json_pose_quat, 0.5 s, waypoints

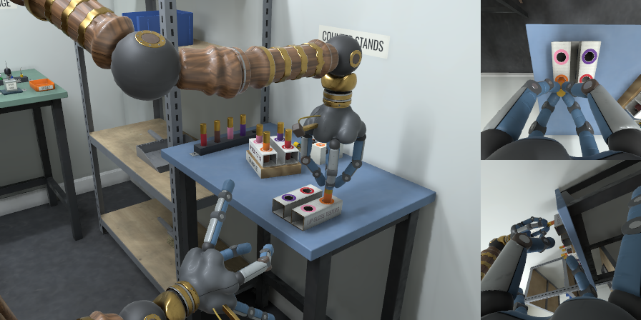R 602 58 819, 65 76 1, -70 61 -37, 40, tips 0 -30 179, 146 0 158, 0 30 179, -146 0 157. L 771 232 895, 0 1 -100, -99 13 0, 13, tips 0 16 179, 15 0 178, 0 -16 179, -17 0 178. Base. Camera 591 -729 1366, -2 91 -40, 100 3 0
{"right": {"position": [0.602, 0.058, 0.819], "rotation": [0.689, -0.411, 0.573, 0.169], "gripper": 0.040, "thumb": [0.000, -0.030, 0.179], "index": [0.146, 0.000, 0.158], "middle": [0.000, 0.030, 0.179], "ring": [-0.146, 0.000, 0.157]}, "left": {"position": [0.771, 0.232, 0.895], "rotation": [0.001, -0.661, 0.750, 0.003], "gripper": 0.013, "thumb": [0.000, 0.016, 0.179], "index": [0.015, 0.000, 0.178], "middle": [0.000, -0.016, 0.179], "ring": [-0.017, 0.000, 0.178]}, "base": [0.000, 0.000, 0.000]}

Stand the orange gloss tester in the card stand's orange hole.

{"right": {"thumb": [0.000, -0.029, 0.179], "index": [0.145, 0.000, 0.158], "middle": [0.000, 0.029, 0.178], "ring": [-0.146, 0.000, 0.158]}, "left": {"position": [0.771, 0.232, 0.890], "gripper": 0.019, "thumb": [0.000, 0.020, 0.179], "index": [0.018, 0.000, 0.179], "middle": [0.000, -0.019, 0.179], "ring": [-0.021, 0.000, 0.179]}}
